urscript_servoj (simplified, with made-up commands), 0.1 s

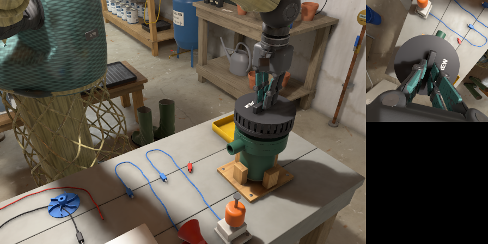R joints 124 16 41 87 -49 -60 -26, 829 -56 283, 0 0 -100, -95 32 0, 14. Torso joints 702. Camera 955 -755 688, -39 72 -57, 89 46 -3
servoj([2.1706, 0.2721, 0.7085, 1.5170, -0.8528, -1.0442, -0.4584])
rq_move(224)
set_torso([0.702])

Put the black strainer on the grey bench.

servoj([2.1919, 0.2427, 0.7214, 1.4731, -0.8140, -1.0900, -0.4046])
rq_move(255)
set_torso([0.701])
